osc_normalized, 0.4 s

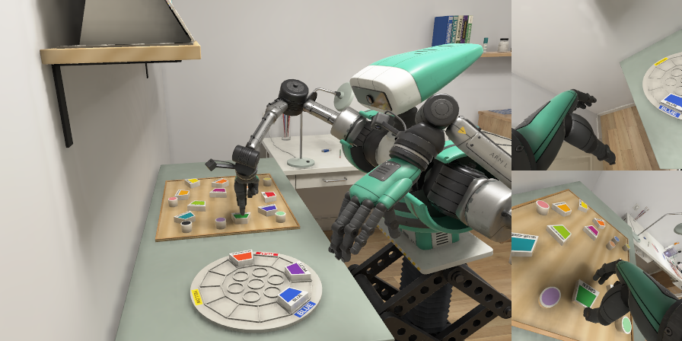R 477 -242 57, 0 1 -100, -8 -100 -1, 56, tips 15 11 124, 24 82 126, 6 82 126, -10 40 66, -22 39 59. L 336 386 256, 0 0 -100, -96 -29 0, 96, tips 15 12 123, 21 -106 124, 4 -106 125, -13 -107 122, -28 -104 102. Base. Camera 585 939 570, -12 -94 -32, -99 14 -2

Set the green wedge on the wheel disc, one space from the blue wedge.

[0.001, 0.002, -0.154, 0.000, 0.000, 0.000, -0.15, 0.000, 0.000, 0.000, 0.000, 0.000, 0.000, 0.000, 0.000, 0.000, 0.000, 0.000, 0.000, 0.000, 0.000, 0.000, 0.000, 0.000, 0.000, 0.000, 0.000, 0.000, -1.00, 0.000, 0.000, 0.000, 0.000, 0.000, 0.000, 0.000, 0.000, 0.000, 0.000, 0.000, 0.000, 0.000, 0.000, 0.000, 0.000, 0.000, 0.000]
